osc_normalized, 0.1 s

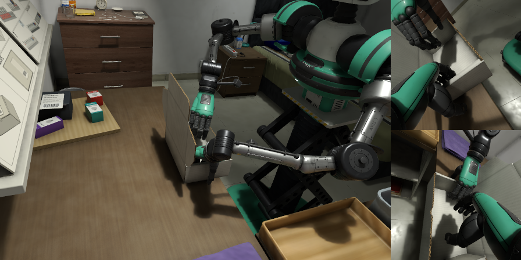R 459 -34 856, 3 -2 -100, 46 89 0, 57, tips 15 11 124, 21 82 125, 4 83 125, -12 83 121, -28 86 109. L 499 109 789, 0 2 -100, 3 100 2, 57, tips 14 -10 124, 21 -83 125, 4 -83 125, -12 -83 121, -28 -85 109. Base. Camera 823 692 1402, -34 -75 -56, -93 34 11

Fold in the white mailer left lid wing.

[0.017, -0.004, -0.121, 0.002, 0.002, 0.004, -0.18, 0.000, 0.000, 0.000, 0.000, 0.000, 0.000, 0.000, 0.000, 0.000, 0.000, 0.000, 0.000, 0.000, 0.000, 0.000, 0.000, 0.000, 0.000, 0.000, 0.000, 0.000, -0.19, 0.000, 0.000, 0.000, 0.000, 0.000, 0.000, 0.000, 0.000, 0.000, 0.000, 0.000, 0.000, 0.000, 0.000, 0.000, 0.000, 0.000, 0.000]
